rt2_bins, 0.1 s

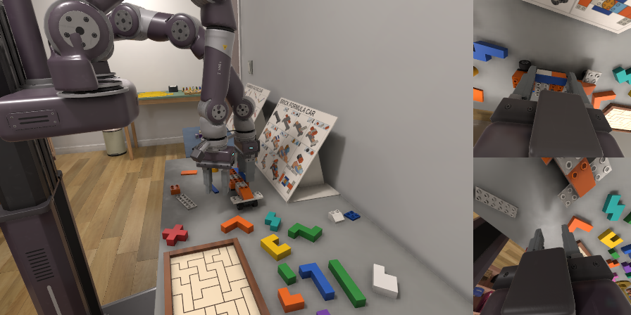R 311 -182 96, -1 0 -100, 78 -62 -1, 38. L 453 -81 69, 1 0 -100, -12 -99 0, 63. Base. Camera 91 -806 447, 38 85 -37, 91 -42 -3

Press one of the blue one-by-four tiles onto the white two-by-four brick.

0 128 128 128 128 128 128 151 129 128 131 128 128 128 112 128 128 128
